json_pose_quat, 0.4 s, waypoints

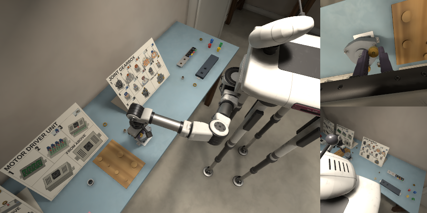R 626 410 999, -1 1 -100, 26 97 1, 22. Base. Camera 371 776 1968, 19 -49 -85, -94 -35 -1
{"arm": {"position": [0.626, 0.410, 0.999], "rotation": [0.003, -0.130, -0.991, -0.004], "gripper": 0.022}, "base": [0.000, 0.000, 0.000]}

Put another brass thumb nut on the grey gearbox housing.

{"arm": {"position": [0.626, 0.411, 0.988], "rotation": [0.004, -0.131, -0.991, -0.005], "gripper": 0.012}}
